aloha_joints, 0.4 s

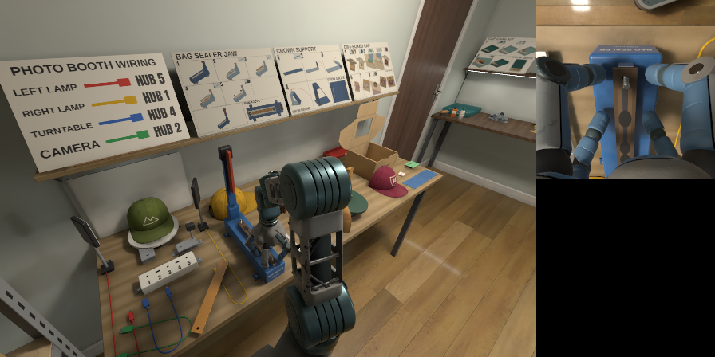R joints 88 -55 8 127 0 45 -60, 318 -326 83, 0 1 -100, 89 46 0, 66, tips 0 -42 157, 43 0 157, 0 43 157, -42 0 157. Torso joints 539. Base. Head -52 33. Camera -5 93 751, 51 -66 -55, -79 -61 0
[1.529, -0.957, 0.145, 2.223, -0.007, 0.780, -1.048, 0.41, 0.000, -0.042, 0.157, 0.043, 0.000, 0.157, 0.000, 0.043, 0.157, -0.042, 0.000, 0.157, 0.539, 0.000, 0.000, 0.000, -0.911, 0.580]

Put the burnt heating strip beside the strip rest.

[1.529, -0.958, 0.143, 2.225, -0.005, 0.778, -1.046, 0.35, 0.000, -0.038, 0.157, 0.039, 0.000, 0.157, 0.000, 0.038, 0.157, -0.037, 0.000, 0.157, 0.539, 0.000, 0.000, 0.000, -0.911, 0.583]
